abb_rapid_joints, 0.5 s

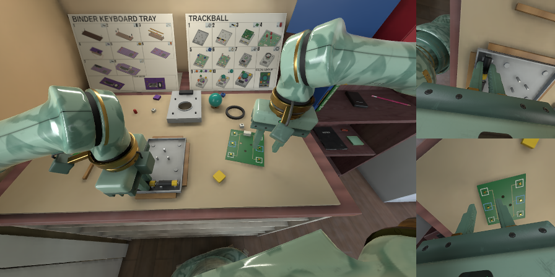R joints 114 60 -84 139 143 -118 -31, 373 -223 71, 0 0 -100, 50 87 0, 39. L joints 94 29 -73 131 139 -133 45, 376 92 31, -1 0 -100, 97 -25 -1, 12. Torso joints 188. Base. Head -16 51. Camera 210 -21 364, 60 -17 -78, -27 -96 0
T_ROB_R: MoveAbsJ [114.1,60.5,-83.5,139.2,143.0,-117.9,-30.7], vmax, fine, tool0;
T_ROB_R: g_MoveTo 38.9;
T_ROB_L: MoveAbsJ [94.2,29.4,-73.2,131.4,139.0,-132.7,44.9], vmax, fine, tool0;
T_ROB_L: g_MoveTo 11.9;
Set_torso [188.1];
Set_base [0.0,0.0,0.0];
Set_head [-15.9,51.2];

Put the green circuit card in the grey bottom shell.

T_ROB_R: MoveAbsJ [114.1,60.5,-83.5,139.2,142.9,-117.9,-30.7], vmax, fine, tool0;
T_ROB_L: MoveAbsJ [93.9,29.5,-73.3,131.4,138.6,-132.7,44.7], vmax, fine, tool0;
T_ROB_L: g_MoveTo 26.9;
